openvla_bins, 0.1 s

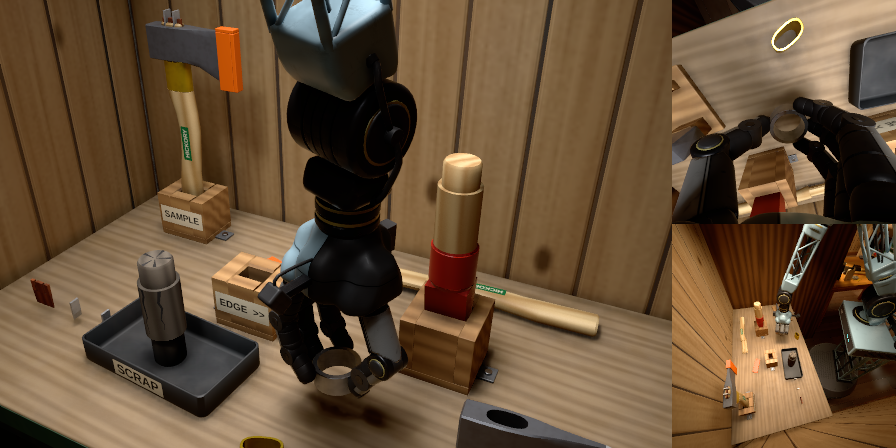R 5 148 680, -3 85 52, -69 -40 61, 46, tips 0 -29 174, 30 20 175, 0 40 179, -30 25 176. Camera 548, 0 -87 -49

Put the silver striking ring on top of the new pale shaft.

128 111 119 128 128 128 52 128 128 128 128 128 128 128 128 128 128 128 128
